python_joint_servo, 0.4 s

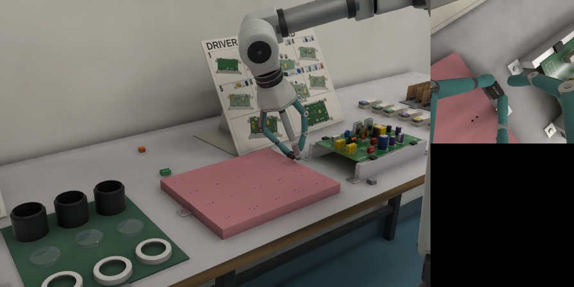R joints 87 79 -102 104 -111 93 23, 373 -516 30, -19 -38 -91, -98 -3 21, 21, tips 0 -18 199, 13 7 199, -15 10 199. Torso joints 349. Base. Camera 47 425 457, 46 -80 -38, -87 -50 0
arm.servo_j([1.515, 1.376, -1.781, 1.808, -1.936, 1.631, 0.405])
arm.gripper.move(0.021)
arm.move_thumb(0.000, -0.018, 0.199)
arm.move_index(0.013, 0.007, 0.199)
arm.move_middle(-0.015, 0.010, 0.199)
torso.move(0.349)
base.move(0.000, 0.000, 0.000)

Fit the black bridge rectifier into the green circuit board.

arm.servo_j([1.502, 1.583, -1.736, 1.789, -1.707, 1.359, 0.156])
arm.gripper.move(0.017)
arm.move_thumb(0.000, -0.016, 0.199)
arm.move_index(0.013, 0.007, 0.198)
arm.move_middle(-0.013, 0.007, 0.199)
